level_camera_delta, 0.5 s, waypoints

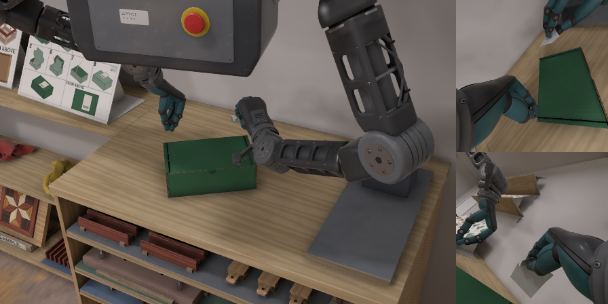R 19 714 1287, -22 53 82, -14 -85 51, 0, tips 15 44 123, 22 52 125, 4 52 125, -12 48 121. L -175 761 1321, -16 98 -14, -77 -21 -60, 0, tips 15 -43 124, 21 -53 125, 4 -51 125, -13 -51 122. Base. Camera 897, -1 54 84, 100 2 0

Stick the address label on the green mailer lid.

R431503490500491500500t503510497i498491496m500497499r500499500 L500500500t501497499i500503499m500501500r500500500 B500500500
